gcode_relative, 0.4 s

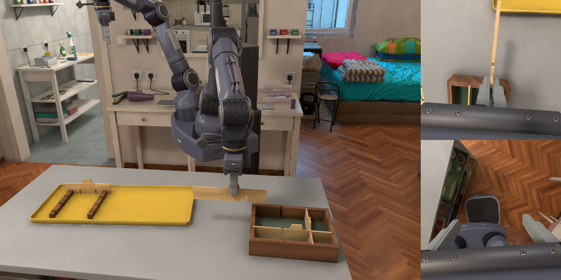R 420 -148 464, 0 0 -100, 0 -100 0, 110. L 196 683 132, 0 0 -100, -46 -89 0, 3. Base. Camera 551 1450 634, -32 -86 -38, -93 36 -2

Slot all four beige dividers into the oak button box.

T1 G91 G1 X0.2 Y0.5 Z0.0
T2 G91 G1 X-84.2 Y45.8 Z0.4 A0.1 B0.2 C-0.9 S0.2
